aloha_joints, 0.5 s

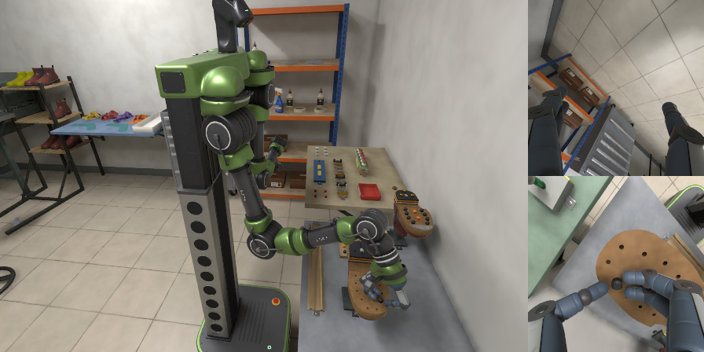R joints 18 10 114 -16 -87 -159, 520 -394 1012, -1 0 -100, -73 68 1, 18, tips 0 -18 129, 12 16 130, -12 17 131. L joints 79 -14 117 -28 -108 -33, 84 564 885, -2 48 -88, -70 -63 -33, 126, tips 0 75 145, 12 -74 147, -12 -74 147. Torso joints 698. Base. Camera 306 -954 1703, -16 86 -48, 99 16 -3
[1.377, -0.250, 2.038, -0.487, -1.892, -0.582, 1.00, 0.000, 0.075, 0.145, 0.012, -0.074, 0.147, -0.012, -0.074, 0.147, 0.313, 0.174, 1.986, -0.274, -1.517, -2.782, 0.14, 0.000, -0.018, 0.129, 0.012, 0.016, 0.130, -0.012, 0.017, 0.131, 0.698, 0.000, 0.000, 0.000]

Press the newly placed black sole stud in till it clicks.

[1.378, -0.250, 2.038, -0.487, -1.892, -0.582, 1.00, 0.000, 0.075, 0.145, 0.012, -0.074, 0.147, -0.012, -0.074, 0.147, 0.337, 0.267, 1.951, -0.191, -1.773, -2.811, 0.19, 0.000, -0.021, 0.129, 0.012, 0.020, 0.130, -0.012, 0.020, 0.131, 0.698, 0.000, 0.000, 0.000]
